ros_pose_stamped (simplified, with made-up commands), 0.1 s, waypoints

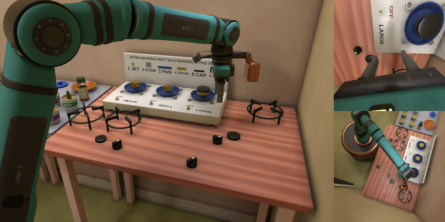R 827 -159 112, 0 0 -100, 81 58 1, 64. Camera 45 -569 522, 67 56 -48, 63 -77 -2
pose: {position: {x: 0.8272, y: -0.1591, z: 0.1124}, orientation: {x: 0.457, y: 0.890, z: 0.003, w: 0.001}}
gripper: {position: 0.0636}

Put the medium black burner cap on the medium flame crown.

pose: {position: {x: 0.7713, y: -0.2566, z: 0.0624}, orientation: {x: 0.457, y: 0.890, z: 0.000, w: 0.001}}
